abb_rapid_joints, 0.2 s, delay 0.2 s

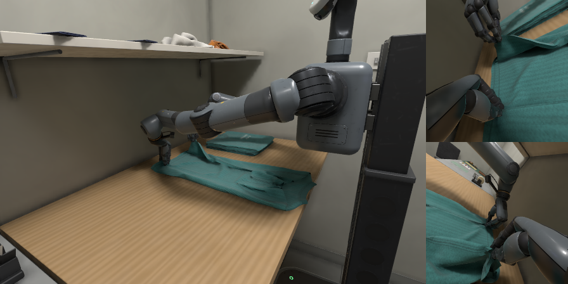R joints 43 36 -27 83 78 -63 -36, 675 -108 901, 10 20 -97, 44 87 22, 0, tips 14 40 124, 24 51 125, 6 52 125, -13 48 121. L joints 69 20 -55 40 89 -60 -45, 720 60 828, -3 6 -100, -40 92 7, 0, tips 14 -41 124, 24 -48 124, 6 -54 126, -13 -48 121. Torso joints 629. Base. Camera -6 833 1251, 49 -82 -31, -86 -51 -3
T_ROB_R: MoveAbsJ [42.6,35.8,-27.3,82.6,78.4,-63.4,-35.7], vmax, fine, tool0;
T_ROB_R: g_MoveTo 0.0;
T_ROB_R: Set_thumb [14.5,40.4,123.7];
T_ROB_R: Set_index [23.8,50.9,125.1];
T_ROB_R: Set_middle [5.6,51.7,124.6];
T_ROB_R: Set_ring [-12.7,48.1,120.5];
T_ROB_L: MoveAbsJ [68.7,20.2,-55.1,39.9,88.9,-59.9,-44.9], vmax, fine, tool0;
T_ROB_L: g_MoveTo 0.0;
T_ROB_L: Set_thumb [13.7,-41.3,123.7];
T_ROB_L: Set_index [23.6,-48.1,124.1];
T_ROB_L: Set_middle [5.6,-53.8,125.8];
T_ROB_L: Set_ring [-12.6,-47.6,121.0];
Set_torso [628.9];
Set_base [0.0,0.0,0.0];

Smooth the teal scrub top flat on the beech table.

T_ROB_R: MoveAbsJ [45.6,34.2,-29.1,79.3,77.1,-64.1,-34.9], vmax, fine, tool0;
T_ROB_R: Set_thumb [23.1,81.7,99.7];
T_ROB_R: Set_index [21.8,25.3,111.7];
T_ROB_R: Set_middle [5.6,39.0,117.3];
T_ROB_R: Set_ring [-12.2,48.0,120.4];
T_ROB_L: MoveAbsJ [63.9,24.9,-55.7,51.2,84.7,-53.2,-32.9], vmax, fine, tool0;
T_ROB_L: g_MoveTo 0.6;
T_ROB_L: Set_thumb [23.2,-82.3,99.9];
T_ROB_L: Set_index [21.8,-25.0,111.1];
T_ROB_L: Set_middle [5.6,-38.3,117.4];
T_ROB_L: Set_ring [-13.1,-48.3,121.0];
Set_base [0.1,0.0,0.0];
